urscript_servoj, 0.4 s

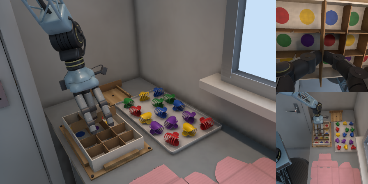R joints -19 27 -3 120 -10 37 145, 580 116 85, -3 -15 -99, -50 -86 15, 0, tips 0 -11 175, 30 96 176, 0 8 177, -30 99 175. Torso joints 459. Base. Camera 47 -392 527, 77 45 -46, 47 -88 -8
servoj([-0.3390, 0.4750, -0.0595, 2.0966, -0.1822, 0.6517, 2.5274])
rq_move(255)
set_thumb([0.000, -0.011, 0.175])
set_index([0.030, 0.096, 0.176])
set_middle([0.000, 0.008, 0.177])
set_ring([-0.030, 0.099, 0.175])
set_torso([0.459])
set_base([0.000, 0.000, 0.0000])

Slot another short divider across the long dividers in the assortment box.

servoj([-0.2933, 0.5174, -0.0322, 2.0716, -0.1374, 0.6639, 2.4667])
rq_move(254)
set_thumb([0.000, 0.010, 0.164])
set_middle([0.000, -0.025, 0.157])
set_base([0.000, 0.000, 0.0001])
